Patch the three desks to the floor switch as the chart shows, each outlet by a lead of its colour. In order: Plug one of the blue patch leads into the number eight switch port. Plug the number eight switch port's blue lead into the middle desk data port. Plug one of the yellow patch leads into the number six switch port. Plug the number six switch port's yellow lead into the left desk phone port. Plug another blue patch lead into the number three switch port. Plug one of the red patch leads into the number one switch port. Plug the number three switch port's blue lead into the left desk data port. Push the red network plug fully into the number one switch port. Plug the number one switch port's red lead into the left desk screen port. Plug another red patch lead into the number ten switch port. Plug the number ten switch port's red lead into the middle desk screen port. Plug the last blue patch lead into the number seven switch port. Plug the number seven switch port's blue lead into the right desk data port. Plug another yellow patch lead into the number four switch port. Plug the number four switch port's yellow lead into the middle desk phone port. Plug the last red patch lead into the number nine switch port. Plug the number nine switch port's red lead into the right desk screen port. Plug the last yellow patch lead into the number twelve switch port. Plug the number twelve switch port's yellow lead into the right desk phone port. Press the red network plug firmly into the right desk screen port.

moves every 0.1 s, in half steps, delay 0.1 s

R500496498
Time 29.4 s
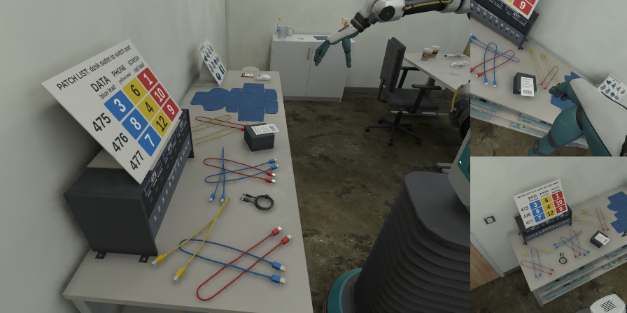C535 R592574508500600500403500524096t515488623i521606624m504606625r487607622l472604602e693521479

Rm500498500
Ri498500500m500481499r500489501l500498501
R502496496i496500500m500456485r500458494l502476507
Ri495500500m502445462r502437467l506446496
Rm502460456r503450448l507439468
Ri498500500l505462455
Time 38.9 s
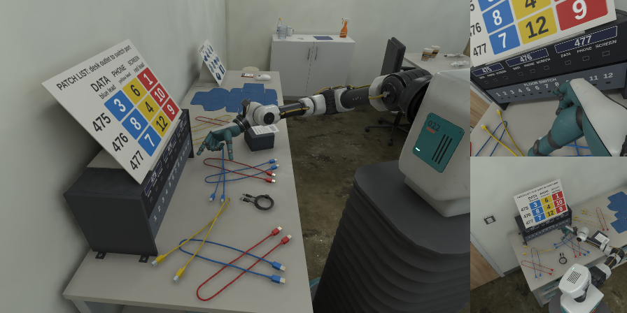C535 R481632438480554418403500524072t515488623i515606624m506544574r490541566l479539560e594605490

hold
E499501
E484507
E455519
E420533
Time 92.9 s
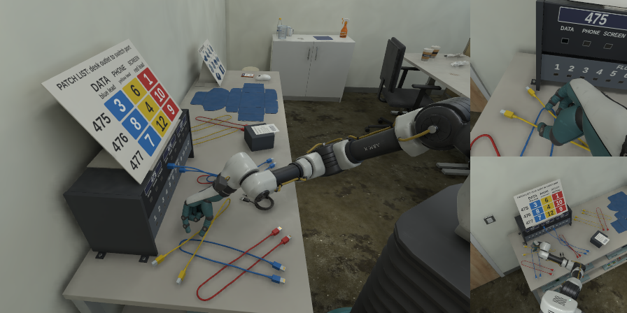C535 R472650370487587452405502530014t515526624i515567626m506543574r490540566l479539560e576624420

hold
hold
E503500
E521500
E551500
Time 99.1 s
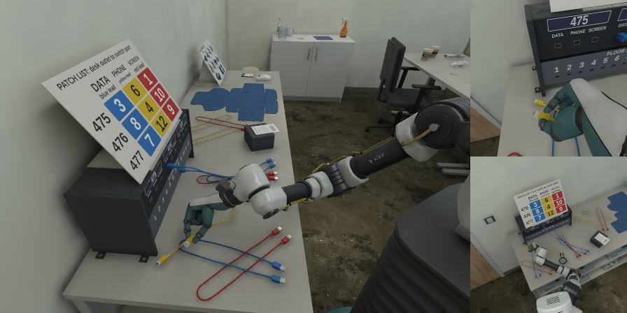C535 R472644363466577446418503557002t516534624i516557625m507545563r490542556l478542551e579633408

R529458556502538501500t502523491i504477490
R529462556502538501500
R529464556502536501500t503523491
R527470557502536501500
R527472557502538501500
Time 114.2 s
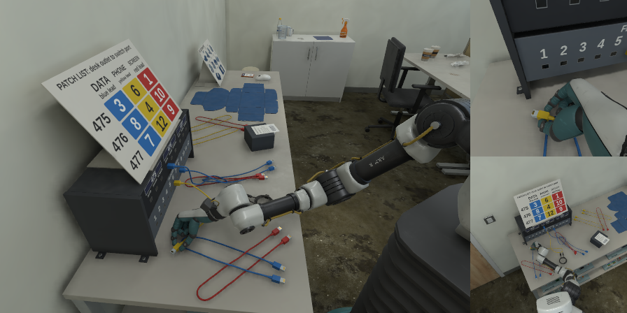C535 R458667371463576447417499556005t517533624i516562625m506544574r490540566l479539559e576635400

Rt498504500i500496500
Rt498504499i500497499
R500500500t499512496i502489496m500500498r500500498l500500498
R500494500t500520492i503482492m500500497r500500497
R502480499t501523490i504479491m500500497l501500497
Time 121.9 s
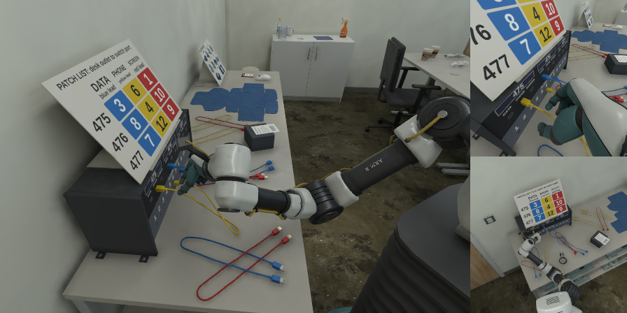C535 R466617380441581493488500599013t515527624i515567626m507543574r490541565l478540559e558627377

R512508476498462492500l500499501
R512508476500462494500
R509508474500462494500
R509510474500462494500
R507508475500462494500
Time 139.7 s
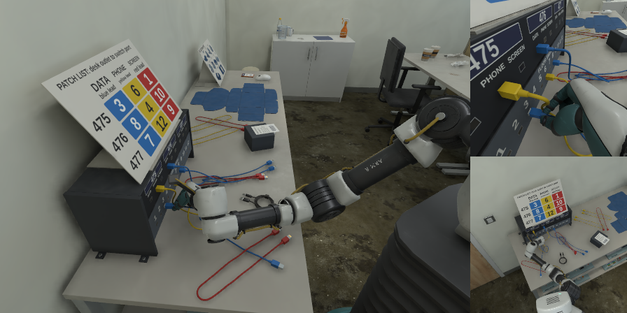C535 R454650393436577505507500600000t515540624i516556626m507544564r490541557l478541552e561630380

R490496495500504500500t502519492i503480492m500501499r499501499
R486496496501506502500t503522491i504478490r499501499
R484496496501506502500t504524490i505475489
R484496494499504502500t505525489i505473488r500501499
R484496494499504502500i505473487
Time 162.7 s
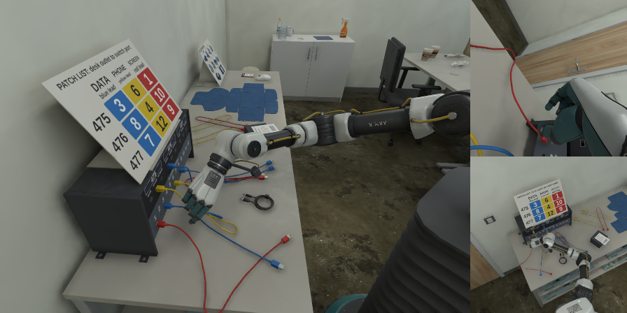C535 R474638373449586490490483402014t515527624i515567625m507544573r490540565l479540559e571604434

R543496486491508463500
R541498489491508463500
R541500489491508465500
R541502489491508463500
R541504489491508463500
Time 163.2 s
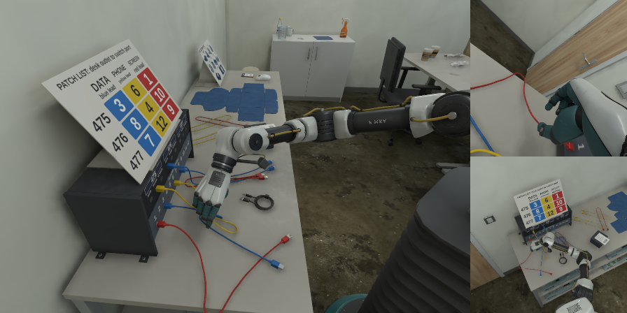C535 R485638370479597486478481404013t515527624i515567625m507544574r490540566l478539560e570601434

R541504491491508463500
R541508491493508463500
R541510493493508463500
R543514490493508463500
R545518492495508462500
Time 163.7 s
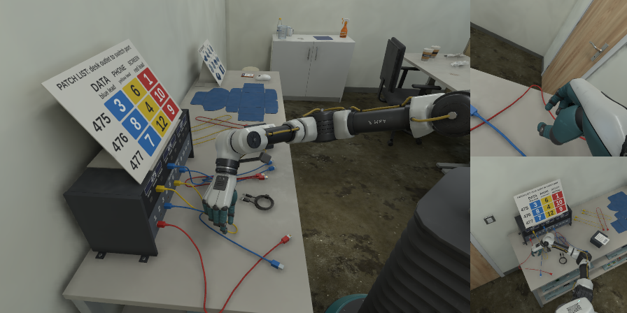C535 R496641367510597479465484408013t515527624i515567625m507544574r490540566l478539560e570602434

R545520492495508462500
R544522494493506465500
R546524494493506465500
R548530494495508462500
R546536494495508462500
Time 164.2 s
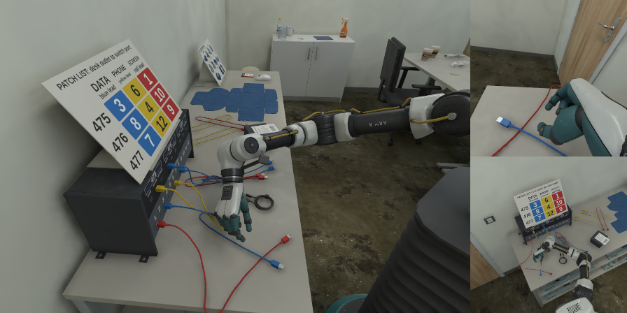C535 R509647365539588472455492411013t515527624i515567625m507544574r490540566l478539560e572604434

R536542495496506470500
R526544497497502480500
R514538498
R504530498
R500514498500500502500
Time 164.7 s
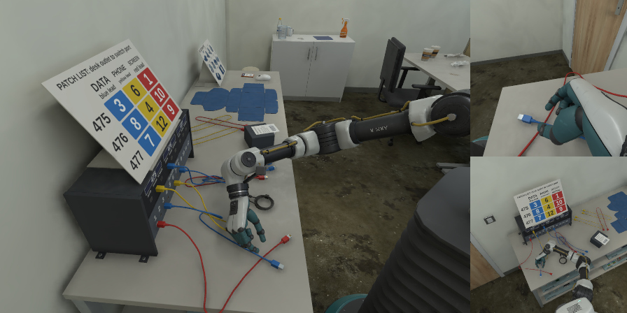C535 R517657364557576468451500413013t515527624i515567625m507544574r490540566l478539560e574611431

hold
hold
hold
R526506486500500502500
R549518472498500502500
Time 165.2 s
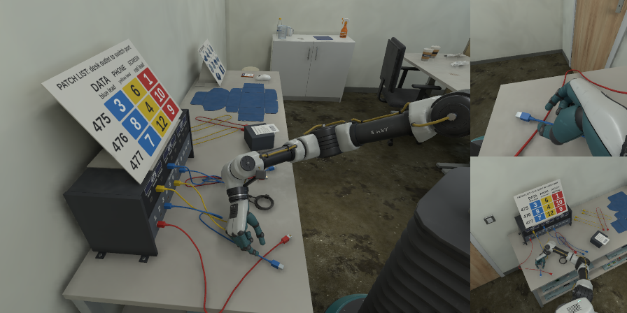C535 R517659364556576468450500413013t515527624i515567625m507544574r490540566l478539560e574613429

R554526469496500502500
R545526474496502502500
R526522485t500505499i500496499m500500499l501500499
R511518493t500505500i500496500m499500500l501500500
R502510498
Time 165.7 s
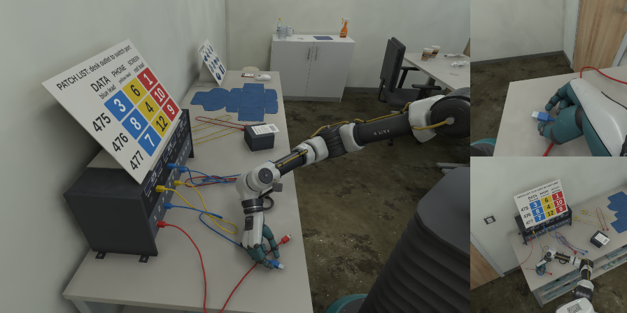C535 R527666358555577466450497413010t515529624i515565625m507544574r490540566l479539559e580615433

R500504500t500503501i500498501
R502500500t499504500i500496500
Rt499505500i501495500
Rt498506500i500495500
Rt498502499i500499499
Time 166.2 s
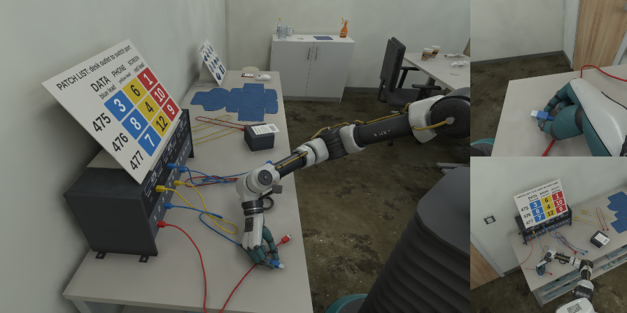C535 R527667358555577466450497413003t517534625i516560626m506544574r490540566l479539560e581616433

Rt499507497i501493497m500500499r500500499l500500499
R502498498t500515494i503485494m501500497r500500497l500500498
R502492498t501523490i504479491l501500497
R502478498t500520493i503481493m500500497r500500497
R502458500t500512496i501488496m500500497r500500497l501500497
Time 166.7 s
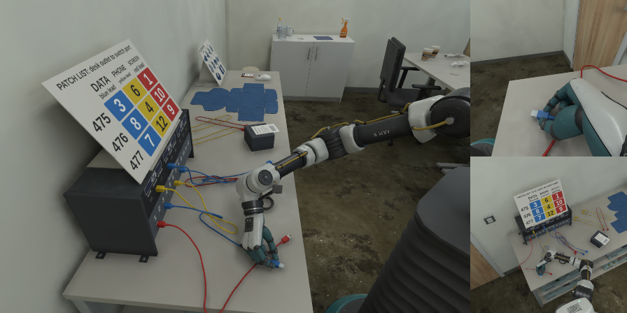C535 R527667358555577466450498413000t516536624i517559625m507544572r490540563l479539557e581616433

R499450490500506500500t501509498i500490497m500500497
R494452472504520498500m500500497r500500497l500500498
R491462461505532495500m500500497r500501497l500500498
R489472459507536495500t501510497m500500497l500500498
R487478465505538495500
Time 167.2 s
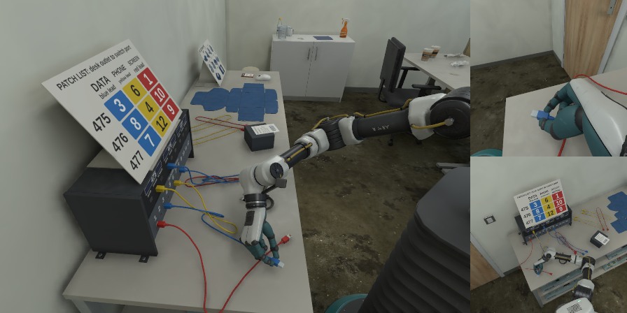C535 R525657353551577460437501422002t516535625i516559625m506544567r490540559l479539554e580610437

R486476470504538498500m500500497r500501498l500501499
R487472477504538498500
R488470481504536498500
R488468487503536496500m500501498r499501499l500501499
R487468490501536496500
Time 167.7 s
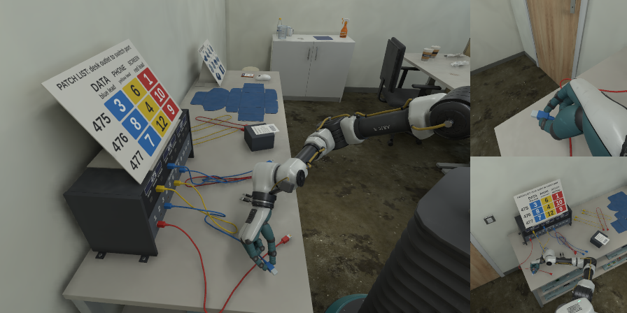C535 R521650346538577449416506447002t516535624i516559625m507544564r490541557l479540552e582611439

R485466494502536498500
R486466498502538500500
R486464500500538500500
R484466500500538500500
R482470502500538500500
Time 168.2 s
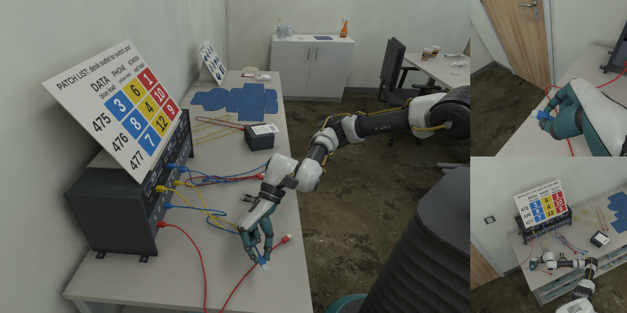C535 R516642345520577440403507477002t516535624i516559625m507545562r490542556l478541551e584610441

R480472503500538500500t502510497r500501499l500501499
R480474505498538500500
R478476505498538502500
R478478503498538502500
R476478501500538502500t502513496i502488496
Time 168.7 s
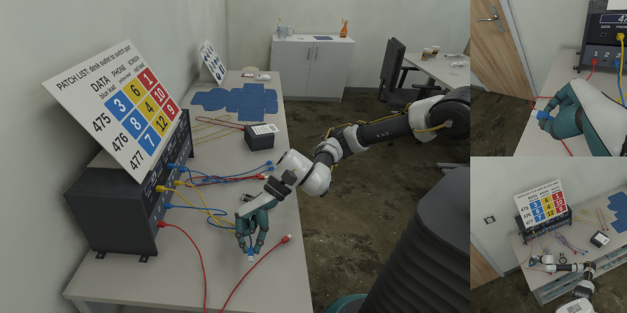C535 R510636347499577436401507510002t516535625i516559625m507545562r490543556l478542551e587618436

R476480501500538502500t502515495i502486495
R476482501500538502500t502518493i503484493
R476482499500538502500t502520492i503481492
R476480499500538500500t503521491i504479491
R478480499500538500500t502522491i504478491
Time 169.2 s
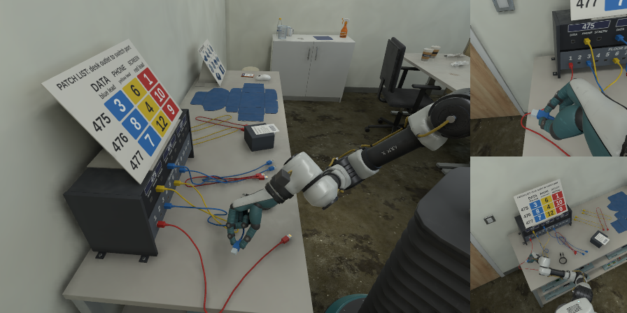C535 R502631348476576439410506543001t517536624i516559625m507545562r490543556l478542551e589634415

R477478497500538500500
R479478497502538500500
R479476495502538500500
R481478494502538502500
R483478494502538502500t504519492i500479491
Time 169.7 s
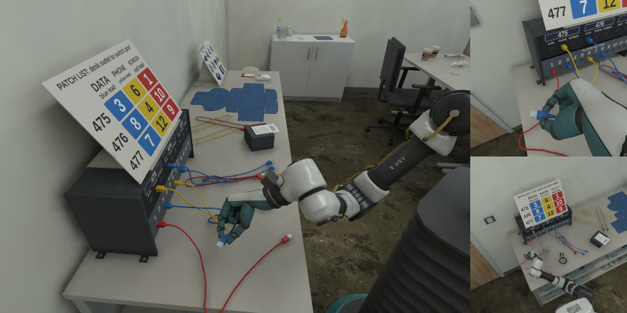C535 R495626348458576451429506570001t516537624i519559625m507545562r490543556l478542551e588639390

R487480496502536500500t505521491i501477490
R489480495500530500500t505518493i502481492
R493484495500522500500t502511496i502488496
R498488496502514500500t500508497i502491497
R500490498502508502500t499508497
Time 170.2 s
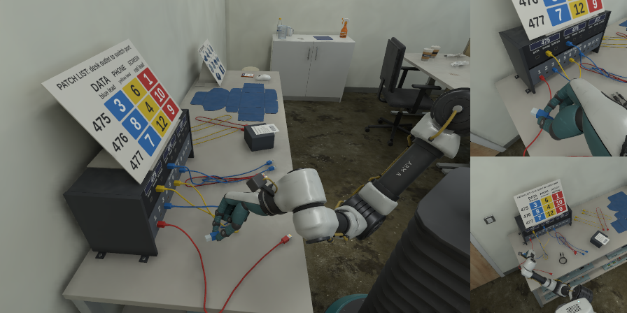C535 R492622347447577464449506586001t519536624i516559625m507545562r490543556l478542551e585636372

hold
Ri501490497
hold
hold
B503499495
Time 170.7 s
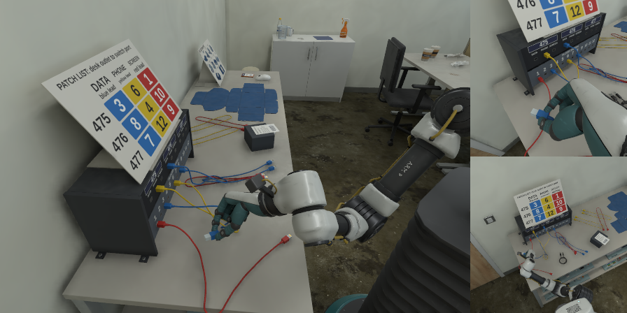C535 R491622347446577466451505587002t518535624i516559625m507545562r490543556l478542551e585635370

B512495483
B523490467
B531487455
B533486451
Rt499509498 B530487456
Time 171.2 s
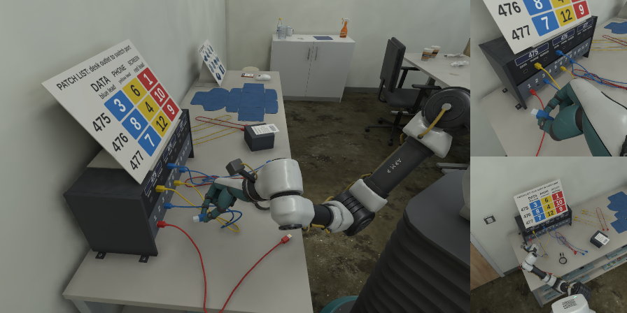C535 R481622362442577472461505592002t518535624i516559625m507545562r490543556l478542551e578635374

B521491469
B509496486
hold
hold
hold
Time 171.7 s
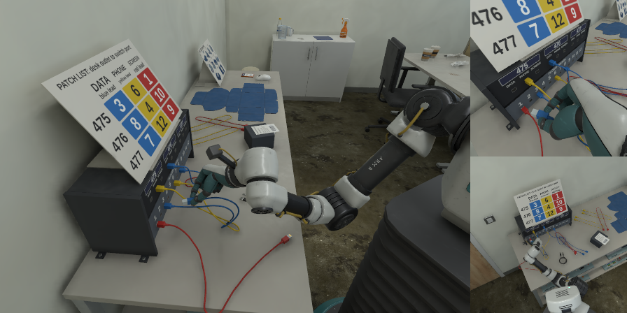C535 R475622374440576476468505595002t518535624i516559625m507545562r490543556l478542551e571636379

hold
hold
hold
hold
hold
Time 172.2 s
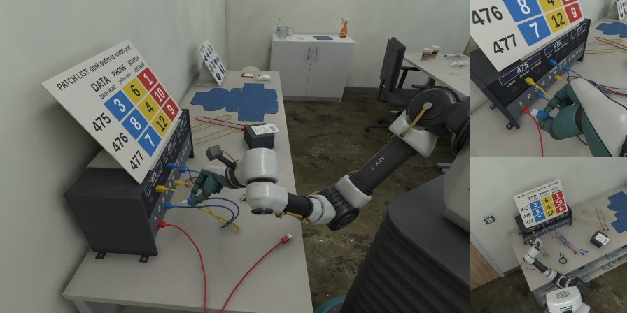C535 R474622373441577476468505595002t518535624i516559625m507545562r490543556l478542551e571635379

R500494500500508500500
R494494502502516499500t499509497
R488492502503524501500
R484492501503528501500
R479492500504532501500
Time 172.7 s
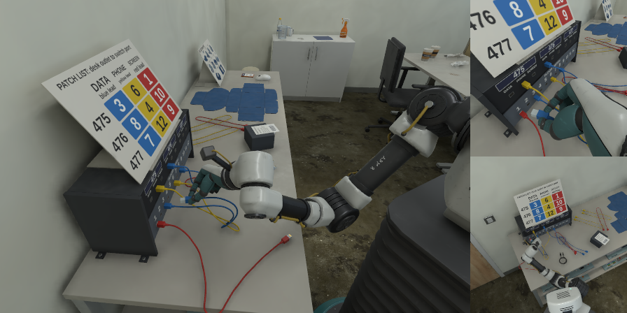C535 R472621374438577484480504598002t517535624i516559625m507545562r490543556l478542551e569634375

R477492501504532501500
R466498500505532503500
R454504502503528503500
R451512503503518501500
R455516504
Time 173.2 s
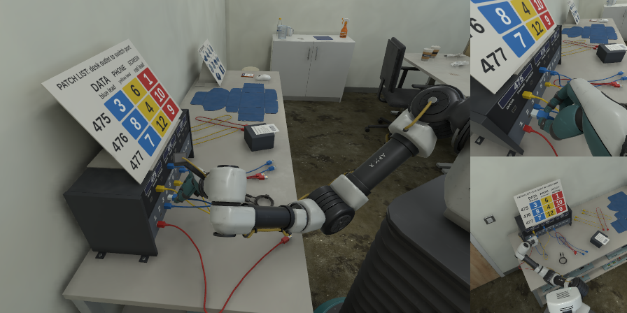C535 R462622375436576504506500600002t517535624i516559625m507545562r490543556l478542551e561625368

R468514504500502500500t499510497i502488496
R478508503t499513496i503486495
Rt499509497i502490496
R499498498
hold
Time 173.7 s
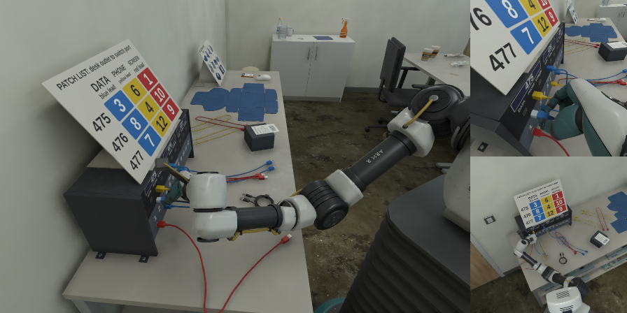C535 R455625376436577505508500600002t516535624i516559625m507545562r490543556l478542551e556620367

Rt500510497i501490497
hold
R498496501
R490496501499500496500
R486494502496500495500
